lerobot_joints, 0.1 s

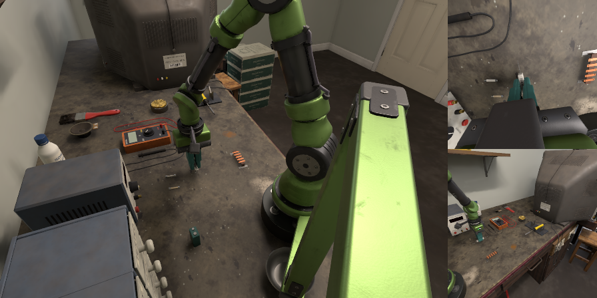R joints 8 18 2 130 -10 37 29, 309 -34 38, 1 0 -100, -69 -72 0, 9. Camera 14 423 555, 30 -70 -65, -92 -40 0
{"j1.pos": 7.7, "j2.pos": 17.6, "j3.pos": 1.6, "j4.pos": 130.0, "j5.pos": -10.4, "j6.pos": 37.2, "j7.pos": 28.9, "grip.pos": 9}

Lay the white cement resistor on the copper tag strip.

{"j1.pos": 12.9, "j2.pos": 11.7, "j3.pos": 0.4, "j4.pos": 134.2, "j5.pos": -10.3, "j6.pos": 39.5, "j7.pos": 21.2, "grip.pos": 0}
